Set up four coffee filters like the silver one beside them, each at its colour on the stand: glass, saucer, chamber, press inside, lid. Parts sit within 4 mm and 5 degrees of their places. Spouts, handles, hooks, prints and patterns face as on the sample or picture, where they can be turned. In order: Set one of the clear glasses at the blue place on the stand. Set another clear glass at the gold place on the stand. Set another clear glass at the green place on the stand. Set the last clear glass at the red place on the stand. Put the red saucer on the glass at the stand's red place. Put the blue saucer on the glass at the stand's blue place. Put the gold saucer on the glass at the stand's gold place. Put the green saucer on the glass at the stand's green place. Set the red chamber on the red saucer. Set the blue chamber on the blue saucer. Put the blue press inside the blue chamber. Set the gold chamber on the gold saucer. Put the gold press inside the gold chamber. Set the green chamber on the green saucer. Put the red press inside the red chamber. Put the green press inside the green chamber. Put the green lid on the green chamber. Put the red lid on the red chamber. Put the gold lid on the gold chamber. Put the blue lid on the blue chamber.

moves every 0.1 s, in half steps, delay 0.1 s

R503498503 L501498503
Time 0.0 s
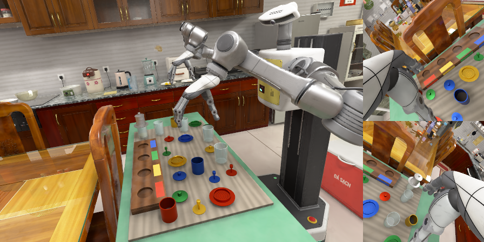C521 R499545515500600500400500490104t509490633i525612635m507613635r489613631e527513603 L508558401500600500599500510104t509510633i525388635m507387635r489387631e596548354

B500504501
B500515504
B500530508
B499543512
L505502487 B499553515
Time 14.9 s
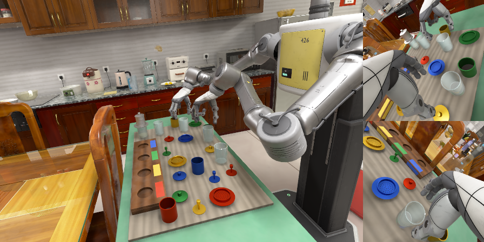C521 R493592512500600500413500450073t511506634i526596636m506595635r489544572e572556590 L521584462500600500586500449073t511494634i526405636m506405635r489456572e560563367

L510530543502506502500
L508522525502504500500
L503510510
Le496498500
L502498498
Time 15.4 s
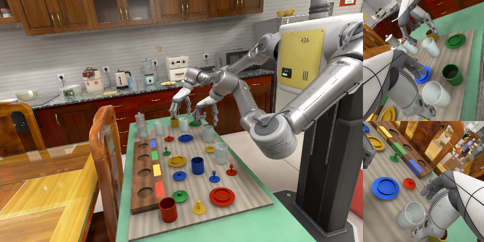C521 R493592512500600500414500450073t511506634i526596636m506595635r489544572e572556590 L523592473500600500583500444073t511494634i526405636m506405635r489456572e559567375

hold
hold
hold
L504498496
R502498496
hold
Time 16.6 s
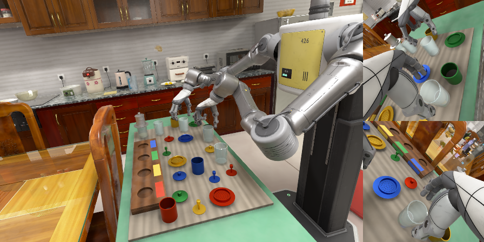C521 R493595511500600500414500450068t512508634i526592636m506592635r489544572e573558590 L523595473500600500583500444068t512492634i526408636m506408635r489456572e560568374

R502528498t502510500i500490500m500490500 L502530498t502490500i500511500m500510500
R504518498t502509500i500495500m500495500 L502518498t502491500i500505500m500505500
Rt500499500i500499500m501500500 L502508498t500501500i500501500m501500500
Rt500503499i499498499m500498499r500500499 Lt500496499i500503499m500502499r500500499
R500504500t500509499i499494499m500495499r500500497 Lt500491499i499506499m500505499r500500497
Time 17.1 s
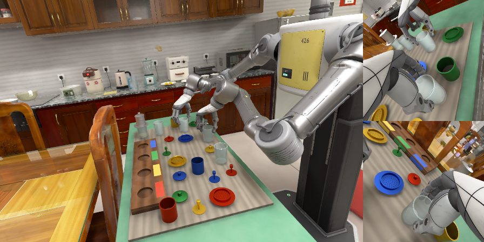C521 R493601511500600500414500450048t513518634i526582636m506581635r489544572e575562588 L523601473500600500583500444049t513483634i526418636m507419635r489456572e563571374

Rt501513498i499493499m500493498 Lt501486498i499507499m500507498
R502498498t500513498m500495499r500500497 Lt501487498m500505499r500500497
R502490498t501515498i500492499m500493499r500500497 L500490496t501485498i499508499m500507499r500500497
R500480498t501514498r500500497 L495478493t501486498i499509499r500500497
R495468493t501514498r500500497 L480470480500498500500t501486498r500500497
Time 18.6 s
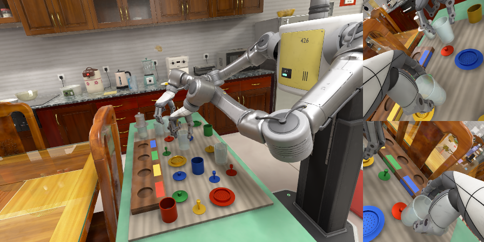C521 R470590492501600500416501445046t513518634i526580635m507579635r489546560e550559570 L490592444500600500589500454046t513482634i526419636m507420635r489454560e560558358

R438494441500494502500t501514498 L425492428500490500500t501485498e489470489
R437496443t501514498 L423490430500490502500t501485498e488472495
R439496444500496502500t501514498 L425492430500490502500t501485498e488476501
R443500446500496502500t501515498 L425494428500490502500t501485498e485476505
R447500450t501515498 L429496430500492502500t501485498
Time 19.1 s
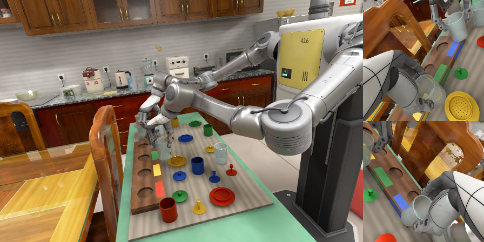C521 R453590477501600500419501442046t513518634i526580635m507579635r489546560e536557552 L469591425500600500593500463046t513482634i526420636m507420635r489454560e557550355

R456502457500498502500t501514498 L438496441500494502500t501485498
R465502466t501514498 L449500453500494502500t501485498
R478504480t501514498 L465504466t501485498
R487506489t501515498 L480504480t501485498
R497502494498498502500t501515498 L495502491t501485498
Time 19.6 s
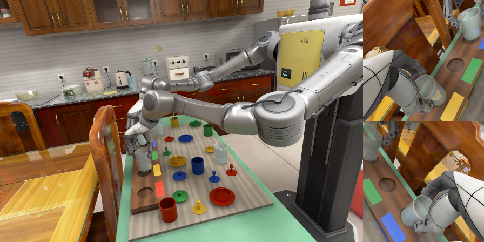C521 R442592467501600501420501440046t513518634i526580635m507579635r489546560e529554538 L453591411500600500595500468046t513482634i526419636m507420635r489454560e554545358

Rt501514498 Lt501485498
R504496500500500502500t501514498 L504498500t501485498
Rt501514498 Lt501485498
Rt501515498 Lt501485498
R502496500t501515498 Lt501485498
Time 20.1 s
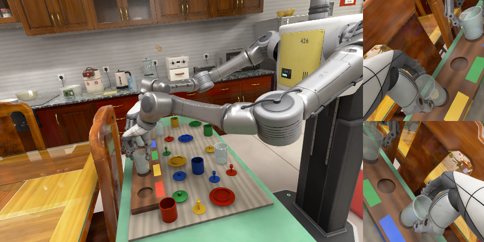C521 R441593466500600500420500440046t513518634i526580635m507579635r489546560e529554537 L452592410500600500595500468046t513482634i526420636m507420635r489454560e554546358

Rt501514498m500493498 Lt501485498
Rt501514498 Lt501485498
R502494502t501515498 L504496502t501485498
Lt501485498
Lt501485498
Lt501485498
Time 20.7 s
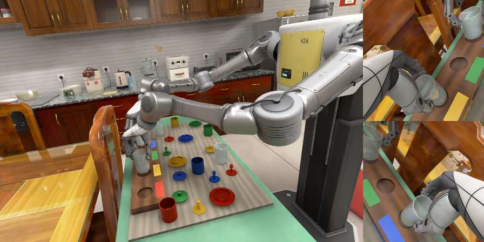C521 R440592467500600500420500440045t513518634i526580635m507579635r489546560e529554537 L452592410500600500595500468046t513482634i526420636m507420635r489454560e554546358

Lt501485498
R504500500 L504500500t501485498
R504504500 L504504500t501485498
R504508500 L504510500500498500500t501485498
R504512500 L504512500t501485498
R504514500 L504514500t501485498
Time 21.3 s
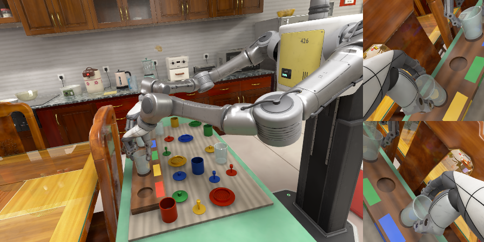C521 R441594467500600500420500440045t513518634i526580635m507579635r489546560e529555537 L452594410500600500595500469046t513482634i526420636m507420635r489454560e554546359

R504514498 L502514498t501485498
R504512498 L502512498t501485498
R504508500 L504506500t501485498
R502502500 L504502500t501485498
Lt501485498
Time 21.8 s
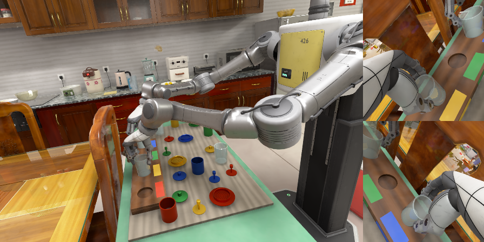C521 R441598467500600500420500440045t513518634i526580635m507579635r489546560e530557537 L452598410500600500595500469046t513482634i526420636m507420635r489454560e555548360

Lt501485498
Lt501485498
Lt501485498
Rt501507499i499496500m500496499 L502500500500502500500t500492499i500504499m500503499
Rt500501500i500500501m500499500 Lt500499500i500500501m500500501
R504500500t500499500i500501500m500501500 L502498500500502500500t500501500i500499500m500499500
Lm500499500
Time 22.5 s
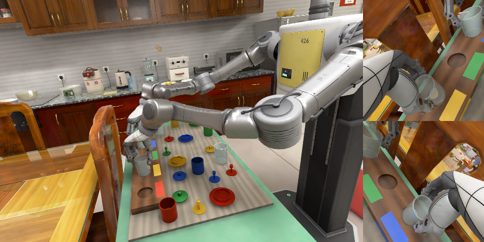C521 R441598467500600500420500440047t513517634i526581636m507579635r489546560e530556536 L452598410500600500595500468047t513483634i526419636m507420635r489454560e554549360

R502494500t500499500i500501499m500501500 L502492500t500501500i500499500m500499500
R502484498i500502500m500502500 L504478500i500498500m500498500
R504470500t499496500i500505500m500505500r500500501 L508456501500502500500t499504500i500495500m500495500r500500501
R505454507500498500500t499493500i500508500m500510500r500498505 L514436501500508500500t499507500i500491500m500491500r500502505
R509448515500496500500t499491500i500510500m500511500r500497507 L532432503500512500500t499509500i500490500m500489500r500503507e501466472
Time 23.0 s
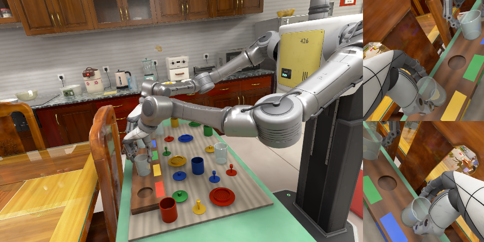C521 R441595467500600500420500440052t513515634i526584635m507583635r489546560e530556537 L452594410500600500595500467053t513486634i526416636m507417636r489454560e554547359

R513450527500494500500i499509500m500510500r500497507 L555442510500516500500i500491500m500490500r500503507
R520458542500492500500r500499506 L577458512500522500500r500501506
R524468561500490500500 L597474516500528498500t500501500
R529480573500488498500 L611488519500532498500
R532490582500486498500r500500501 L614500522500534498500r500500501
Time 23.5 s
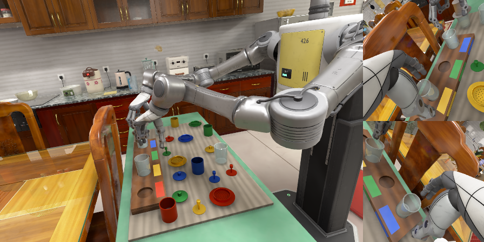C521 R444584476499600500424499435073t511506634i525595635m507596635r489543570e531551547 L468581413499600500588501452074t511494634i526404636m507404636r489457570e560542346

R534498584500484500500r500500501 L615510520500536498500
R534504584500484500500 L613516519500536498500
R532512580500486498500 L613520519500536496500e540504460
R531516575500488498500 L613522519500536496500
R526522563500490498500 L613524519502534496500
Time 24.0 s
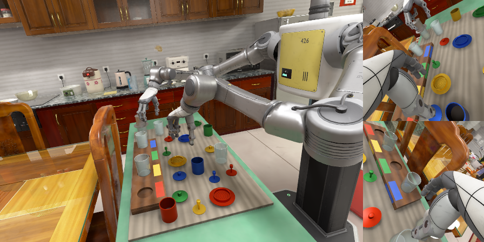C521 R452584497499600500433499426074t511506634i525595635m507596635r489543571e540550565 L497583418498600499569501427074t511494634i526404636m507404636r489457571e571545334

R521526548500492498500 L611524519502530498500
R513526529500494500500 L605524517500526498500
R507522515 L591524515500522498500
R504516504 L569522511500516498500
L546520507500510498500
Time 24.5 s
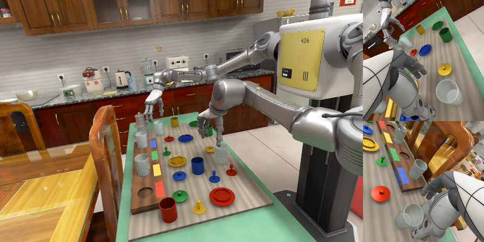C521 R457591508500600500438499421074t511506634i525595635m507596635r489543571e547551572 L523589423499600500548501412074t511494634i526404636m507404636r489457571e582549327

L526514505
R502496500 L512506503
hold
hold
hold
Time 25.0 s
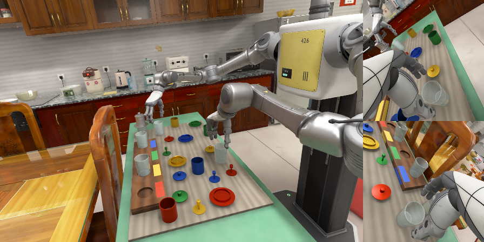C521 R457592509500600500438500421074t511506634i525595635m507596635r489543571e547551572 L530592424500600500544500410074t511494634i526404636m507404636r489457571e584551326

hold
L502500498
hold
hold
L500498498
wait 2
R504514498500498500500i500498500m500498500 L502514500m500502500
R506528499t501504500i500495500m500495500 L502530500t501496500i500503500m500505500
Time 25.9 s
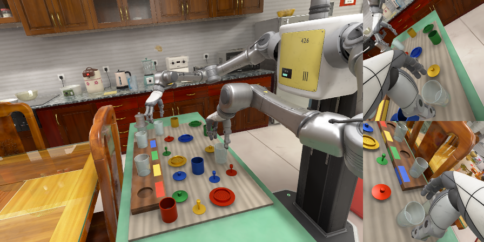C521 R457592509500600500438500421074t511506634i525595635m507596635r489543571e547551572 L529592424500600500544500410074t511494634i526404636m507404636r489457571e584551326

R504538498t501507500i500491500m500492500 L502538500t501493500i500507500m500508500
R502536498t502510500i500490500m500490500 L502536500500502500500t502490500i500510500m500510500
R504528498t502510500i500489500m500489500 L502528500t502490500i500510500m500511500
R504518498t502510500i500495500m500495500 L502518498t502490500i500510500m500505500
Rt501504500i500495500m500495500 L502508498t501492500i500505500m500505500
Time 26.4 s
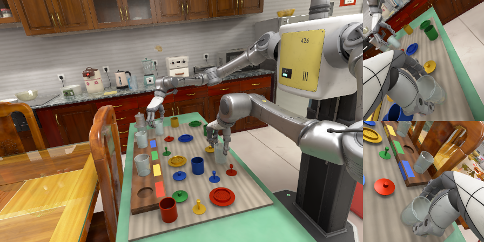C521 R457601508500600500439500421052t513515634i525583635m507584635r489543571e548555571 L529601424500600500543500410053t513485634i526414636m507416636r489457571e586555327

Rt500501500i500498500m500499500 L502502500t500501500m500501500
R502502500t500506499i500495499m500496499r500500498 Lt500497499i499505499m500504499r500500499
Rt501513498i499493499m500494498r500500497 Lt500491498i499507498m500506498r500500497
R502500500t501514498r500500497 L502498498t501486498i499508499m500507498
R502490500t501515498i499492499m499492499r500500497 L502486498t501487498m500505499r500500497
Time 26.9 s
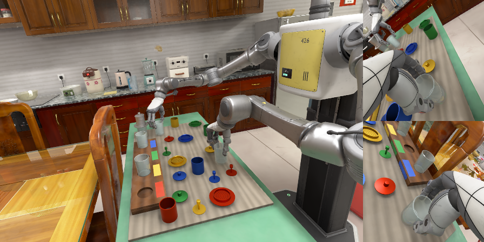C521 R457602508500600500439500421048t513517634i526581635m507581635r489543569e548555571 L529602424500600500543500410046t513482634i526419635m507420635r489457569e586556327

R504476498t501515498i499491499r500500497 L502472498500498500500t501485498i499509499m500507499r500500497
R509458489500502500500t501515498m500492498r500500497 L496450498500496500500t501485498r500500497
R518448478t501515498m500493498r500501497 L491434493500492500500t501486498r500499497
R534450457500504500500t501515498r500501497 L476434481500488500500t501485497r500499497
R546458438500506500500t501515498i499492499r500501497 L457444471500484500500t501485498r500499497
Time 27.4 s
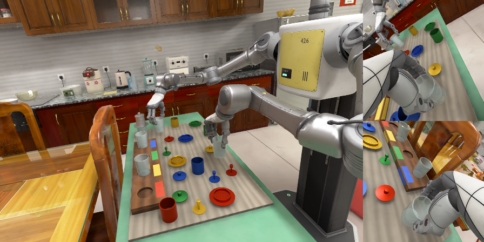C521 R459594505500600500438500422047t513517634i526581635m507580635r489544564e548553572 L527591423500600500547500412045t513481634i526419636m507421635r489456564e584551326

R554472425500506500500t501515498r500501497 L436458459500478500500t501485498r500499497
R555482417500506500500t501515498 L421470450500474500500t501485498
R543488410500508498500t501515498r500501499 L413482445500470502500t501485498r500499499
R526486406500508500500t501515497r500502499 L411492445500468502500t501485498r500498499
R504488404500508500500t501515497 L411500445500468502500t501485498
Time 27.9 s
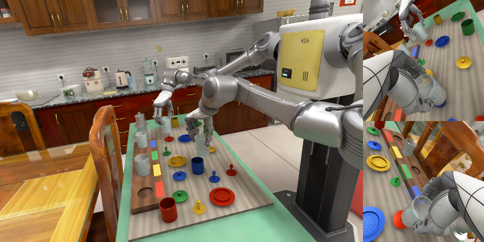C521 R471588485500600500433500426047t513517634i526581636m507580635r489546561e547557568 L508584412501600500566500425045t513481634i526419636m507421636r489455561e581544325

R484488404500508500500t500515498 L411504445500468502500t500485497
R465490406500510500500t500515498 L413508447500466502500t500485497
R455490411500510500500t500515498 L413512447500466502500t500485497
R446490414498508502500t500515498 L413512447498468502500t500485498
R442492418498508502500t500515498 L413512447498470502500t500485498
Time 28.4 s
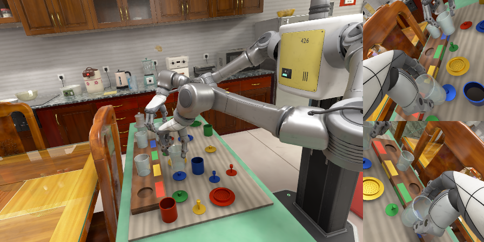C521 R463586460501600500427501432047t513517634i525581636m507580635r489547560e535559547 L484586397501600501585500447045t513481634i526419636m507421636r489453560e576545329

R439498424500508502500t500515498 L415512447498472502500t500485498
R443502428500508502500t500515498 L416514451500474504500t500485498
R452512439t500515498 L428514459500478504500t500485498
R462518454500504502500t500515498 L443514466498484502500t500485498
R478522476t500515498 L460512476498488502500t500485497
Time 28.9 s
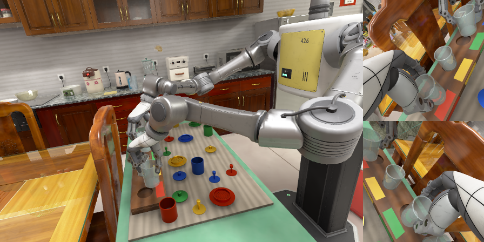C521 R449589441501600500423501436047t513517634i525581636m507580635r489547560e527554523 L463590384501600501595499467045t513481634i526419636m507421636r489453560e568545338

R491518489t500515498 L477510488t500485497
R500512500t500515498 L492506495t500485497
R502502502t500515498 Lt500485498
R502498504500502502500t500515498 Lt500485498
Rt500515498 L504498502500498502500t500485498
